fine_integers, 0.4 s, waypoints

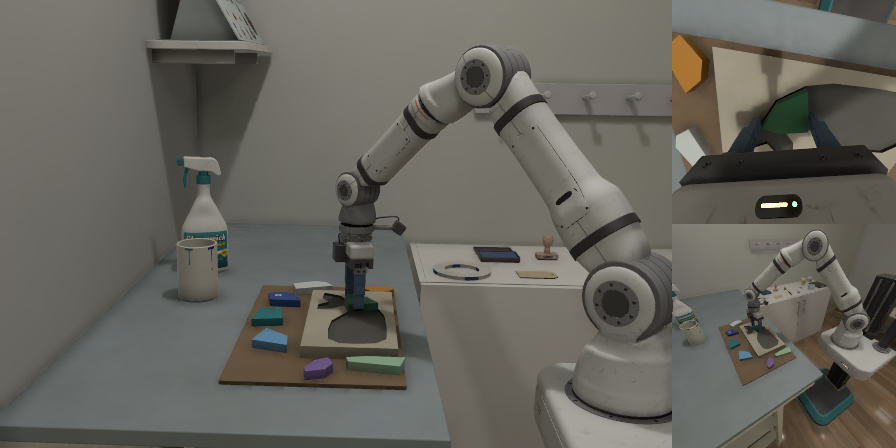R 486 -368 51, 1 0 -100, -29 96 0, 67. Base. Camera 405 1017 509, 8 -97 -22, -100 -9 1
48589,-36792,5100,-4530,30987,53,6739,0,0,0

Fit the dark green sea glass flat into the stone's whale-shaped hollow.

48606,-36954,4603,-4536,30988,43,6369,3,0,0
